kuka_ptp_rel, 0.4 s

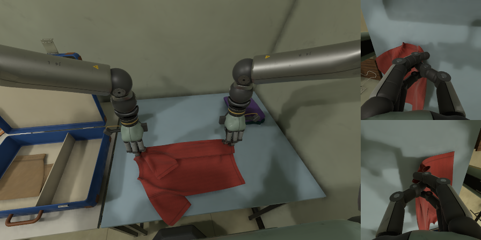R joints 112 40 -129 106 -68 19 -29, 470 -261 875, -19 0 -98, -98 0 19, 0, tips 0 3 140, 23 -6 141, 0 12 149, -23 -3 143. L joints 112 21 -127 104 -60 23 -11, 470 121 876, -18 1 -98, 98 -1 -18, 0, tips 0 -4 141, 23 8 141, 0 -13 150, -23 7 142. Torso joints 702. Base. Head -7 49. Camera 134 -11 1426, 65 -8 -75, -12 -99 0

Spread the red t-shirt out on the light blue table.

R: PTP_REL {A1 -2.60, A2 -3.13, A3 -0.28, A4 -7.44, A5 1.60, A6 -0.14, A7 -3.00}
L: PTP_REL {A1 -3.06, A2 -2.14, A3 -0.23, A4 -7.91, A5 -0.28, A6 -0.02, A7 -4.71}
SET_torso({t1 -2.4})
